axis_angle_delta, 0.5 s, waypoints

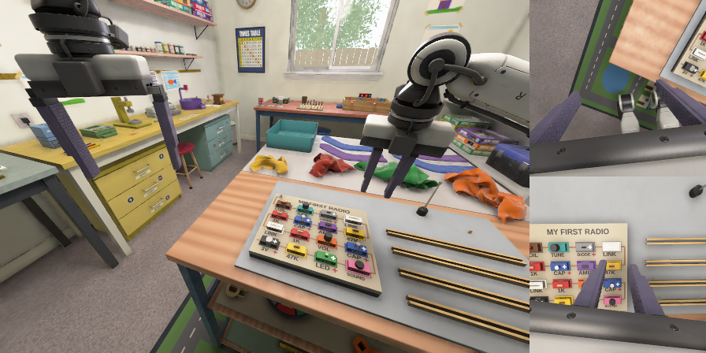R 431 -356 182, 13 -10 -99, -65 -76 -1, 38. L 486 147 277, 0 0 -100, 0 -100 0, 128. Base. Camera 157 -20 430, 83 -19 -53, -22 -97 0

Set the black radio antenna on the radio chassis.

right position: 1.7 -13.1 0.3; rotation: -0.01 0.00 1.00 37.9
left position: 0.0 0.0 0.0; rotation: 0.99 -0.09 -0.04 0.1
base: 0.0 0.0 0.0
